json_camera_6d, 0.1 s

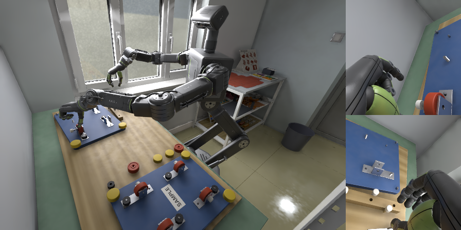R -381 -202 1041, -8 88 46, -92 11 -37, 27, tips 15 26 125, 21 67 125, 4 68 125, -13 68 122, -28 70 109. L -488 32 751, -40 81 43, 90 44 -1, 45, tips 15 -6 125, 15 -88 125, 6 -43 74, -10 -40 66, -22 -39 59. Base. Camera 565, 8 -85 -52
{"right": {"position": [-0.381, -0.202, 1.041], "rotation": [0.379, 0.457, -0.805, -0.922, 0.109, -0.372], "gripper": 0.027, "thumb": [0.015, 0.026, 0.125], "index": [0.021, 0.067, 0.125], "middle": [0.004, 0.068, 0.125], "ring": [-0.013, 0.068, 0.122], "little": [-0.028, 0.070, 0.109]}, "left": {"position": [-0.488, 0.032, 0.751], "rotation": [0.198, -0.381, 0.903, 0.896, 0.444, -0.010], "gripper": 0.045, "thumb": [0.015, -0.006, 0.125], "index": [0.015, -0.088, 0.125], "middle": [0.006, -0.043, 0.074], "ring": [-0.010, -0.040, 0.066], "little": [-0.022, -0.039, 0.059]}, "base": [0.000, 0.000, 0.000]}

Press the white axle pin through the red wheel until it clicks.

{"right": {"position": [-0.375, -0.221, 1.059], "rotation": [0.447, 0.484, -0.752, -0.891, 0.168, -0.421], "gripper": 0.026, "thumb": [0.015, 0.026, 0.125], "index": [0.021, 0.067, 0.125], "middle": [0.004, 0.067, 0.125], "ring": [-0.013, 0.068, 0.122], "little": [-0.028, 0.070, 0.109]}, "left": {"position": [-0.487, 0.030, 0.753], "rotation": [0.062, -0.442, 0.895, 0.939, 0.329, 0.097], "gripper": 0.045, "thumb": [0.015, -0.005, 0.125], "index": [0.015, -0.089, 0.125], "middle": [0.006, -0.044, 0.073], "ring": [-0.010, -0.040, 0.066], "little": [-0.022, -0.039, 0.060]}, "base": [0.000, 0.000, 0.000]}
